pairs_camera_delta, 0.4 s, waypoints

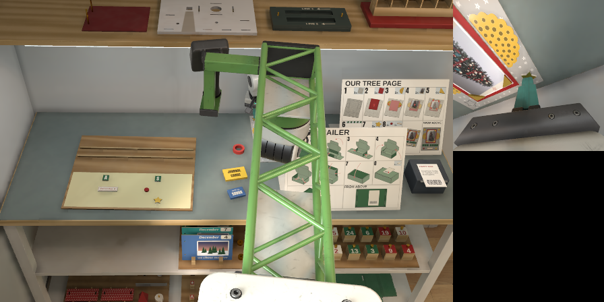R 127 -152 2189, 2 56 83, -97 -19 15, 0. Base. Camera 2225, 3 -72 -69

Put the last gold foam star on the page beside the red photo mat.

position x=-5 y=+24 z=-65 rotation rx=+0.1 ry=+0.0 rz=+0.0 grip=+40 | base forward=+0 left=+0 turn_left=+0.0
